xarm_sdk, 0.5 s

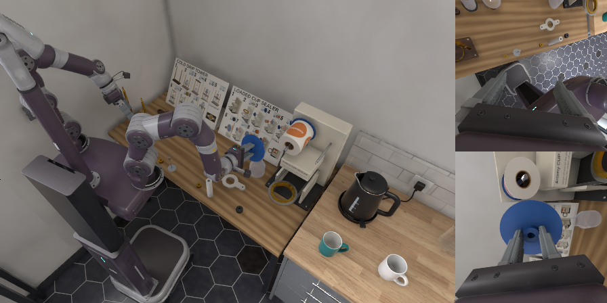R 366 -496 363, 92 -26 -29, -33 -10 -94, 33. L 279 45 438, 6 -43 -90, -62 -73 31, 94. Base. Camera -413 -777 1352, 57 28 -77, 44 -90 -1
right.set_servo_cartesian([366.0, -496.3, 363.3, -107.3, -10.2, -102.8])
right.set_gripper_position(295)
left.set_servo_cartesian([279.5, 45.5, 437.6, 161.2, -18.0, -34.3])
left.set_gripper_position(850)
base.move(0.0, 0.0, 0.0)

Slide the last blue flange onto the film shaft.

right.set_servo_cartesian([328.7, -544.2, 403.8, -90.7, -15.0, -102.1])
right.set_gripper_position(180)
left.set_servo_cartesian([278.9, 45.0, 437.6, 161.3, -18.1, -34.3])
